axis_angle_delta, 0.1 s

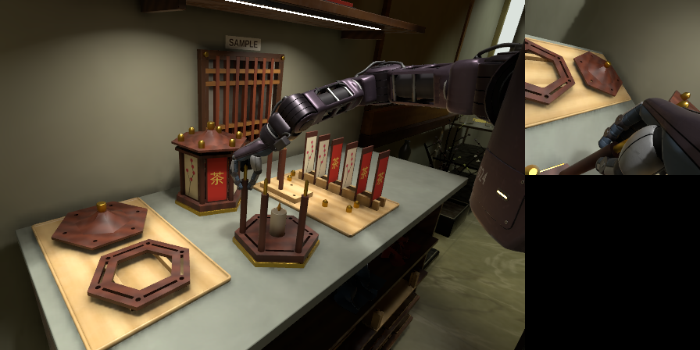R 503 -221 158, 3 1 -100, 100 -1 3, 8, tips 12 28 104, 21 47 105, 6 50 105, -9 36 47, -18 35 43. Base. Camera 293 394 446, 25 -89 -37, -96 -29 6

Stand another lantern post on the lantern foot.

position: 0.0 0.0 0.0; gripper: 1.0; thumb: 0.0 -0.2 0.0; index: 0.0 0.2 0.0; middle: 0.0 0.2 0.0; ring: 0.0 0.0 0.0; little: 0.0 0.0 0.0
base: 0.0 0.0 0.0
